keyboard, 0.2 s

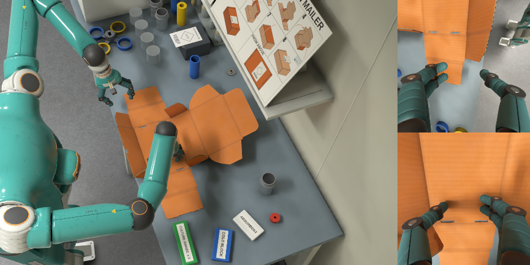R -53 1641 906, -2 99 12, 92 -3 39, 59, tips 0 -38 145, 12 38 147, -12 39 147. L -226 1565 1117, 28 96 -4, -90 24 -36, 60, tips 0 39 146, 12 -38 146, -12 -38 146. Base. Camera 1662, 3 85 53, 100 -4 0

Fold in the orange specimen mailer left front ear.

R> x2 L> x1
